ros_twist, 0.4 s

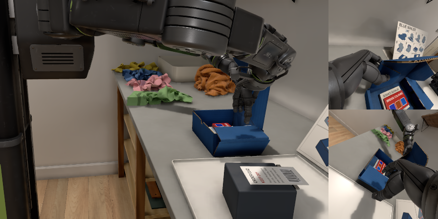R 494 -160 143, 1 9 -100, 9 99 9, 61, tips 13 2 104, 18 76 105, 3 76 105, -10 76 102, -23 76 91. L 599 77 170, -17 -83 -53, -98 13 12, 14, tips 12 -25 104, 19 -52 106, 1 -52 104, -11 -52 103, -23 -49 92. Base. Camera 120 -913 390, 21 94 -28, 98 -21 3

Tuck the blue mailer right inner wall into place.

right_twist: {linear: {x: 0.000, y: 0.000, z: 0.000}, angular: {x: 0.00, y: 0.00, z: 0.00}}
right_gripper: {position: 0.061}
right_thumb: {thumb_x: 0.000, thumb_y: 0.000, thumb_z: 0.000}
right_index: {index_x: 0.000, index_y: 0.000, index_z: 0.000}
right_middle: {middle_x: 0.000, middle_y: 0.000, middle_z: 0.000}
right_ring: {ring_x: 0.000, ring_y: 0.000, ring_z: 0.000}
right_little: {little_x: 0.000, little_y: 0.000, little_z: 0.000}
left_twist: {linear: {x: 0.000, y: 0.000, z: 0.000}, angular: {x: 0.00, y: 0.00, z: 0.00}}
left_gripper: {position: 0.070}
left_thumb: {thumb_x: 0.006, thumb_y: 0.071, thumb_z: -0.008}
left_index: {index_x: -0.005, index_y: -0.043, index_z: -0.001}
left_middle: {middle_x: 0.002, middle_y: -0.042, middle_z: 0.002}
left_ring: {ring_x: 0.000, ring_y: -0.038, ring_z: 0.001}
left_little: {little_x: -0.001, little_y: -0.046, little_z: 0.000}
cmd_vel: {linear: {x: 0.000, y: 0.000}, angular: {z: 0.000}}
